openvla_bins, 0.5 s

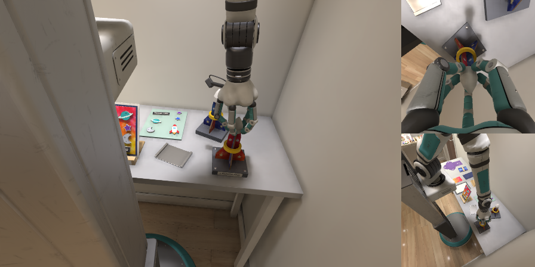R 107 -21 569, 8 80 59, 99 1 -14, 31, tips 0 -22 145, 22 -6 146, 16 19 147, -14 20 147, -22 -6 147. Base. Camera 1333, 7 -79 -61

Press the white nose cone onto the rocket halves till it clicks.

129 125 126 128 128 128 70 128 121 128 136 125 128 133 134 128 123 134 128 121 125 128 128 128 128
